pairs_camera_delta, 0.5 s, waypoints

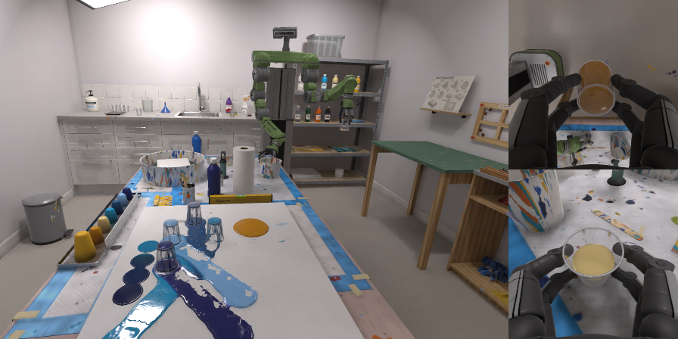R 71 -58 1881, -47 69 -55, -85 -19 48, 50, tips 18 -33 147, 18 33 147, -18 32 147, -18 -32 146. L 605 -317 1842, -3 95 31, 13 31 -94, 36, tips 19 29 146, 18 -23 146, -18 -20 146, -18 26 147. Base. Camera 559, 3 -95 -31

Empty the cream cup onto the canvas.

R: position x=+0 y=+0 z=+0 grip=-17 thumb thumb_x=+0 thumb_y=+9 thumb_z=-2 index index_x=+0 index_y=-12 index_z=-3 middle middle_x=+0 middle_y=-12 middle_z=-3 ring ring_x=+0 ring_y=+11 ring_z=-3 | L: position x=+0 y=+0 z=+0 grip=-15 thumb thumb_x=-1 thumb_y=-6 thumb_z=-1 index index_x=-1 index_y=+9 index_z=-3 middle middle_x=-1 middle_y=+6 middle_z=-2 ring ring_x=-1 ring_y=-9 ring_z=-3 | base forward=+0 left=+0 turn_left=+0.0
